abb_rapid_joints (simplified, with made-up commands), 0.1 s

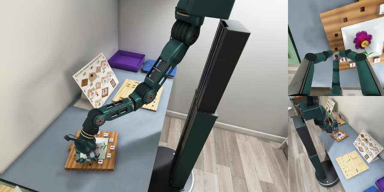R joints -49 30 60 9 -50 166, 424 407 85, 0 0 -100, -51 -86 0, 22, tips 0 -19 153, 16 9 152, -16 9 152. Torso joints 778. Base. Camera 118 841 857, 12 -79 -60, -97 -21 9
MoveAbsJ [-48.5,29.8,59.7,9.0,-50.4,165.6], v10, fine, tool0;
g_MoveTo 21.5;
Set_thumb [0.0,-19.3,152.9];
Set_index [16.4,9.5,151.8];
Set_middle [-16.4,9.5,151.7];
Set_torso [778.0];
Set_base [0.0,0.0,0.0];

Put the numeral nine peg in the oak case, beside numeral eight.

MoveAbsJ [-48.6,29.8,59.9,9.0,-50.5,165.6], v10, fine, tool0;
g_MoveTo 6.9;
Set_thumb [0.0,-9.4,148.8];
Set_index [8.5,1.5,147.2];
Set_middle [-8.4,1.5,146.8];
Set_base [0.2,0.0,0.0];
